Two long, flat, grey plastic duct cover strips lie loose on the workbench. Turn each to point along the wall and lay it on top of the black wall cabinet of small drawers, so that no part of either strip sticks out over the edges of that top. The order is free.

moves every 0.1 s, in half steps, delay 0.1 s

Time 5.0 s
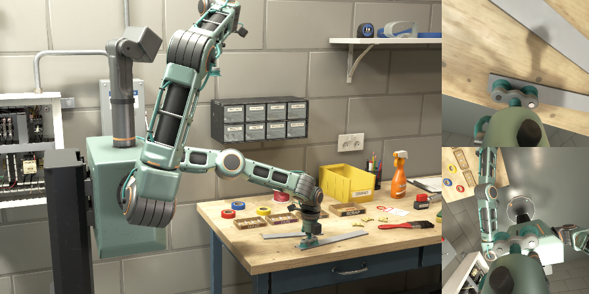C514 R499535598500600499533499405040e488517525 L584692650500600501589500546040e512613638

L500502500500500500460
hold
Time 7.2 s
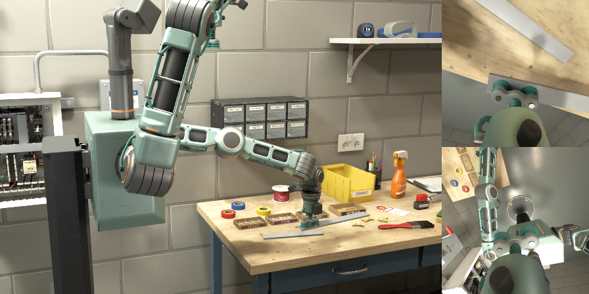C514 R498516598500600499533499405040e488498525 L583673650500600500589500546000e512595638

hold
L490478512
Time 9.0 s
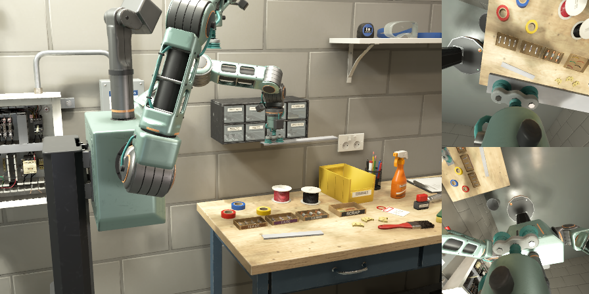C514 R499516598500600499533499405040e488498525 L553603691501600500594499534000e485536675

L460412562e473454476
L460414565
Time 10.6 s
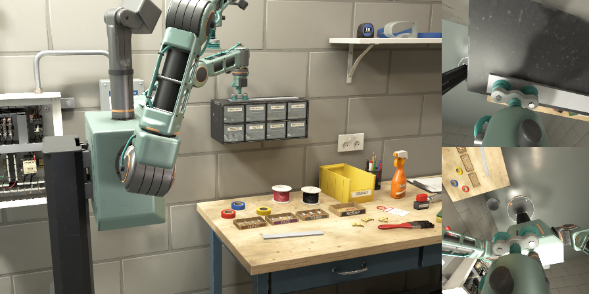C514 R498516598500600499533499405040e488498525 L524575750501600500594499533000e479540685

L500506500
hold
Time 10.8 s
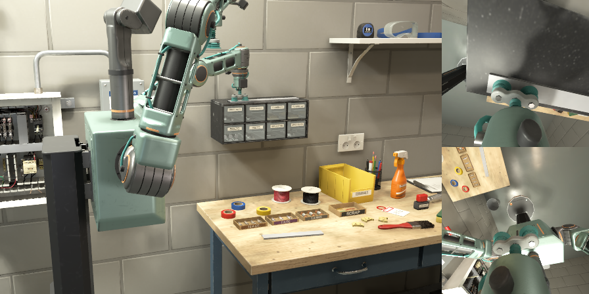C514 R498516598500600499533499405040e488498525 L524575750501600500594499533000e479540685

hold
L499506503500500500530
hold
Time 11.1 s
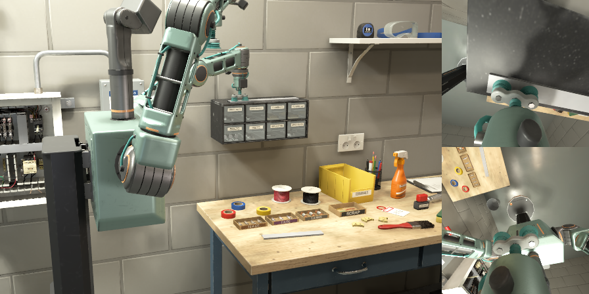C514 R498516598500600499533499405040e488498525 L524575750501600500594499533000e479540685

hold
L501506502501500502500
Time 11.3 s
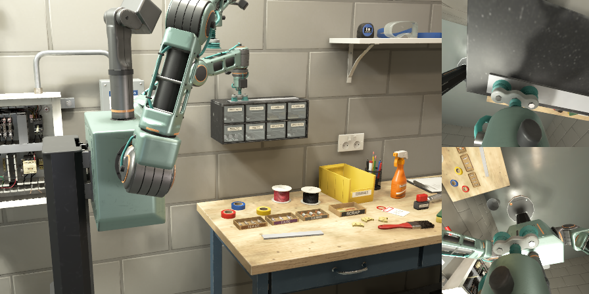C514 R499516598500600499533499405040e488498525 L524575750501600500594499533040e479539685

L501502502
hold
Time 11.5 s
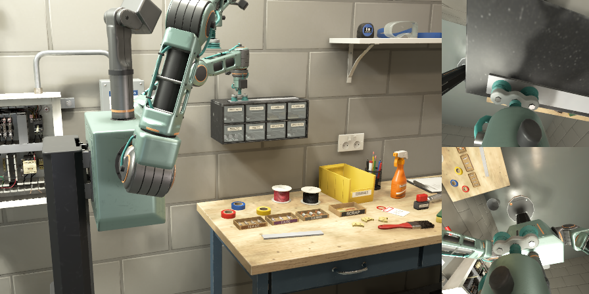C514 R498516598500600499533499406040e488498525 L524575750501600500594499533040e479539685

hold
hold
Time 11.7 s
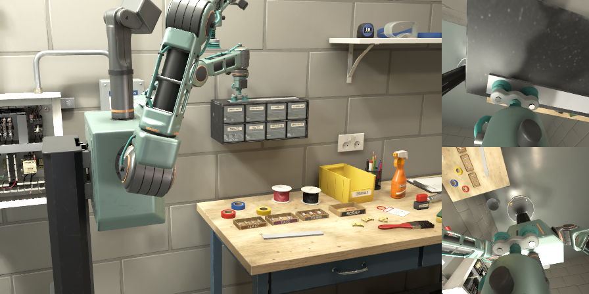C514 R498516598500600499533499406040e488498525 L524575750500600501594499533040e479540685

L500490500
L501476497
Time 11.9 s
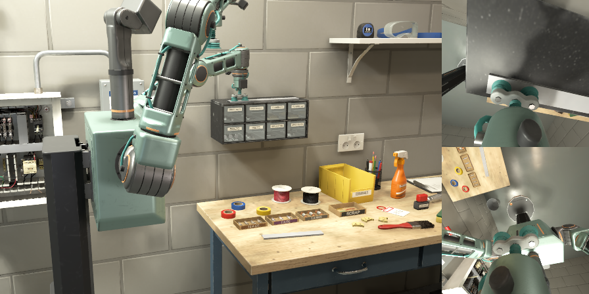C514 R498516598500600499533499406040e488498525 L524575750500600501594499533040e479540685

L507460483
L514450463e508486477
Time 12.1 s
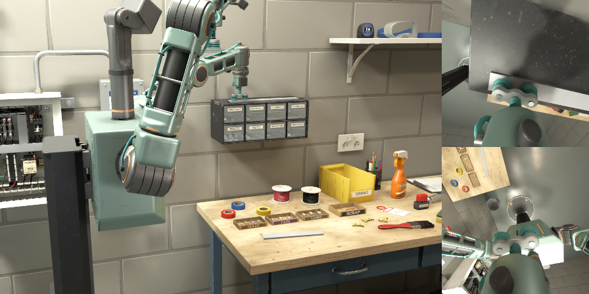C514 R499516599500600499533499405040e488498525 L524572750500600500594500533040e479540685

L524460430e512466455
L533482405
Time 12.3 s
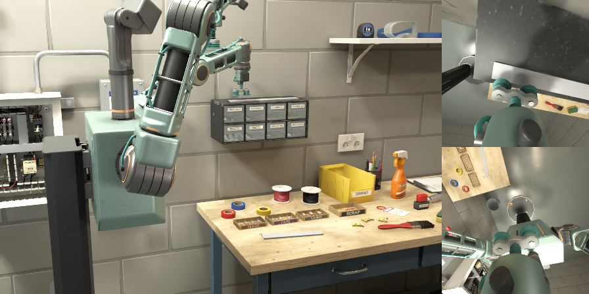C514 R498516599500600499533499406040e488498525 L526567746501600501594499533040e480538682

L538498393
L538514396
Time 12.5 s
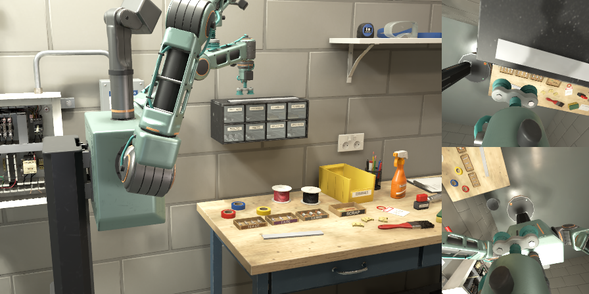C514 R498516598500600499533499406040e488498525 L530566735501600501594499533040e481533676

L536538406499500498500
L533560417
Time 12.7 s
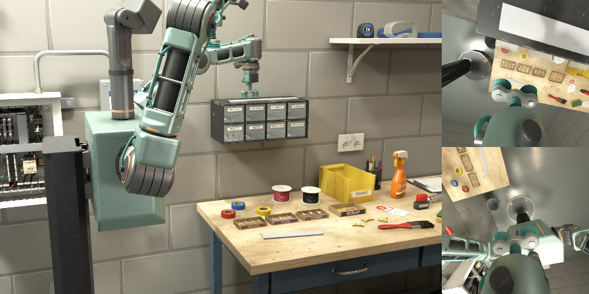C514 R499516598500600499533499405040e488498525 L535568723500600501594499533040e481528670

L528576429498502501500e480490513
L526584434498504501500e478498530
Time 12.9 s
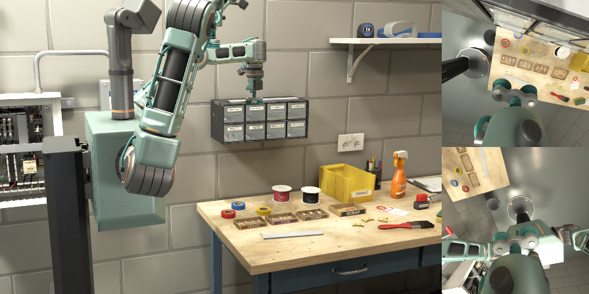C514 R499516598500600499533499406040e488498525 L538575715501600501594499533040e480525668

L527588436498506501500
L526590438499506498500
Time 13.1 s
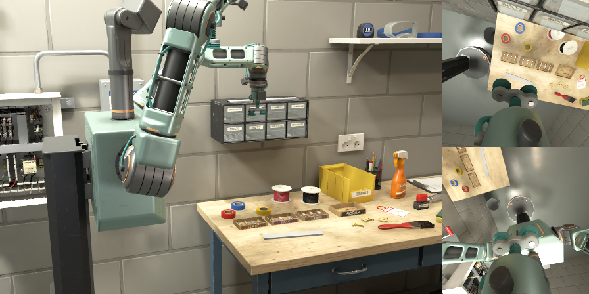C514 R498516599500600499533499406040e488498525 L541584708500600501595500531040e477525671

L524594444499504498500
L522596448499504498500
